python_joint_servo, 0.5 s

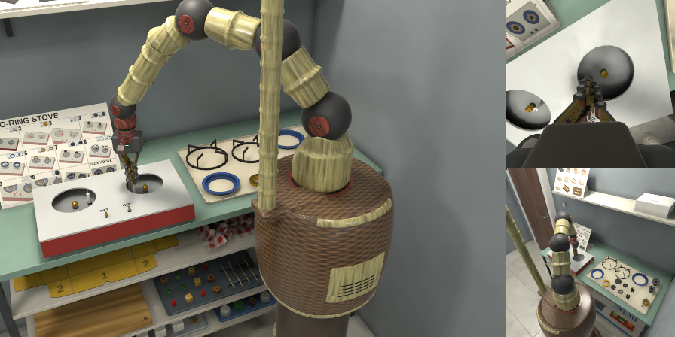R joints -42 39 33 71 0 36 65, 514 437 107, 1 1 -100, -39 -92 -1, 0. Torso joints 409. Base. Camera -943 639 1079, 76 -34 -55, -40 -92 1
arm.servo_j([-0.733, 0.682, 0.578, 1.241, 0.002, 0.627, 1.136])
arm.gripper.move(0.000)
torso.move(0.409)
base.move(0.000, 0.000, 0.000)

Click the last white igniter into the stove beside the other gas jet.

arm.servo_j([-0.732, 0.666, 0.576, 1.253, 0.006, 0.642, 1.132])
